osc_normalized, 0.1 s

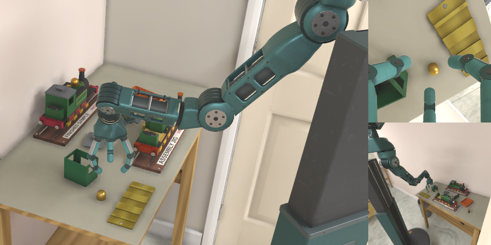R 344 375 88, -14 -1 -99, -93 35 13, 60, tips 0 -39 152, 33 19 153, -32 19 152. Base. Camera -780 892 1013, 71 -47 -52, -48 -87 12

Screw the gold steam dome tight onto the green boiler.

[-0.036, 0.051, -0.041, 0.034, 0.042, 0.027, 0.19, 0.000, 0.000, 0.000, 0.000, 0.000, 0.000, 0.000, 0.000, 0.000, 0.000, 0.000, 0.000]
